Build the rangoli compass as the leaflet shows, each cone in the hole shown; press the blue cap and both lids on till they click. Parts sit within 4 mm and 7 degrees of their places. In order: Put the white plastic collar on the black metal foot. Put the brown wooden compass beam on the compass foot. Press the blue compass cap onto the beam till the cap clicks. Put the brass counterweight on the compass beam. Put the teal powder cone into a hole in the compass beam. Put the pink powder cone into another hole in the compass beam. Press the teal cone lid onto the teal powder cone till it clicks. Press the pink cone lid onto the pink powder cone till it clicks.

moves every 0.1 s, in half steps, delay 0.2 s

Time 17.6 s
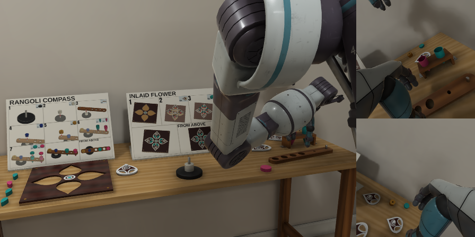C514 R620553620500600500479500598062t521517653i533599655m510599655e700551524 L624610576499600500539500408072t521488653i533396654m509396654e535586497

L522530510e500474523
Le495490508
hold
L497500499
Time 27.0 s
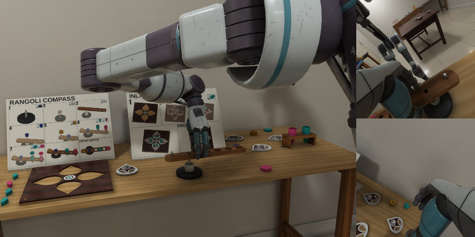C514 R620553620500600500479500598062t521517653i533599655m510599655e700551524 L514607541501600500472501596040t522470652i533410654m509410654e442524488

L500510500e502498503
L500510500
L500508500
L500512500
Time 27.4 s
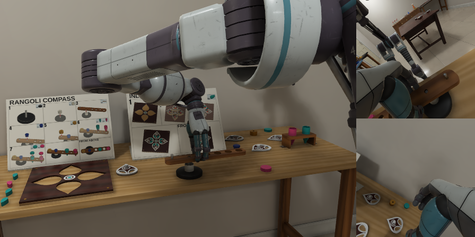C514 R620553620500600500479500598062t521517653i533599655m510599655e700551524 L514610541501600500472501596040t522470652i533410654m509410654e443525488

L500512500
L500512500
L500510500
hold
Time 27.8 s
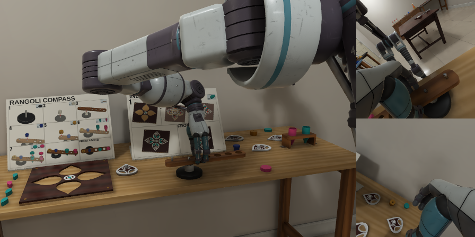C514 R620553620500600500479500598062t521517653i533599655m510599655e700551524 L514612541501600500472501596040t522470652i533410654m509410654e443526488

hold
hold
L500500500t501487497i500506499m500507498
Lt500499500i500501500m500501500
Lt500501500i500499500m500499500
